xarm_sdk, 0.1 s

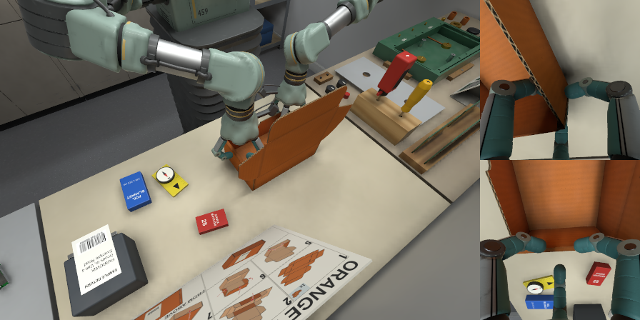R 518 -175 85, 0 0 -100, 83 -56 0, 41, tips 0 -29 132, 25 15 133, -24 14 132. L 460 40 21, 12 -12 -99, -99 -9 -11, 16, tips 0 16 129, 14 -5 130, -16 -6 130. Base. Camera 807 -365 578, -46 30 -84, 54 84 1
right.set_servo_cartesian([518.3, -175.0, 85.4, 179.8, -0.2, 55.9])
right.set_gripper_position(246)
right.move_thumb(0.0, -28.8, 132.5)
right.move_index(25.1, 14.6, 132.6)
right.move_middle(-24.4, 13.7, 132.3)
left.set_servo_cartesian([459.6, 40.3, 21.2, -173.7, -7.5, -85.7])
left.set_gripper_position(95)
left.move_thumb(0.0, 15.6, 129.2)
left.move_index(13.9, -5.1, 130.0)
left.move_middle(-16.2, -6.4, 130.3)
base.move(0.0, 0.0, 0.0)

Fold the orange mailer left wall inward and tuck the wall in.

right.set_servo_cartesian([508.8, -173.2, 100.7, 179.8, -0.1, 33.4])
right.set_gripper_position(181)
right.move_thumb(0.0, -20.6, 132.5)
right.move_index(19.4, 11.0, 132.6)
right.move_middle(-19.0, 10.8, 132.3)
left.set_servo_cartesian([459.7, 40.4, 19.9, -173.7, -7.5, -85.6])
left.set_gripper_position(8)
left.move_thumb(0.0, 9.4, 125.7)
left.move_index(-3.0, 0.8, 116.0)
left.move_middle(0.3, 1.1, 118.2)
